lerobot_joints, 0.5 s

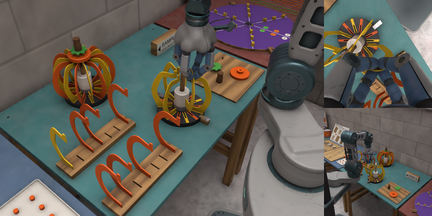R joints 65 -63 -14 126 0 68 -79, 378 -162 218, 0 0 -100, 24 97 0, 5, tips 0 -11 156, 11 0 157, 0 12 157, -12 0 156. Torso joints 579. Base. Camera 249 542 748, 22 -70 -69, -95 -30 1
{"j1.pos": 65.3, "j2.pos": -62.9, "j3.pos": -14.0, "j4.pos": 126.1, "j5.pos": 0.3, "j6.pos": 68.2, "j7.pos": -78.6, "grip.pos": 3, "thumb_x.pos": 0.0, "thumb_y.pos": -11.5, "thumb_z.pos": 156.4, "index_x.pos": 11.1, "index_y.pos": 0.0, "index_z.pos": 156.8, "middle_x.pos": 0.0, "middle_y.pos": 12.4, "middle_z.pos": 156.6, "ring_x.pos": -12.2, "ring_y.pos": 0.0, "ring_z.pos": 156.3, "t1.pos": 579.0, "forward.pos": 0.0, "left.pos": 0.0, "turn_left.pos": 0.0}

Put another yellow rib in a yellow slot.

{"j1.pos": 65.8, "j2.pos": -61.3, "j3.pos": -9.3, "j4.pos": 129.4, "j5.pos": 0.4, "j6.pos": 60.0, "j7.pos": -80.6, "grip.pos": 0, "thumb_x.pos": 0.0, "thumb_y.pos": -1.4, "thumb_z.pos": 151.0, "index_x.pos": -6.3, "index_y.pos": 0.0, "index_z.pos": 146.2, "middle_x.pos": 0.0, "middle_y.pos": -4.2, "middle_z.pos": 147.0, "ring_x.pos": 3.6, "ring_y.pos": 0.0, "ring_z.pos": 147.0, "t1.pos": 579.0, "forward.pos": 0.1, "left.pos": 0.0, "turn_left.pos": 0.0}
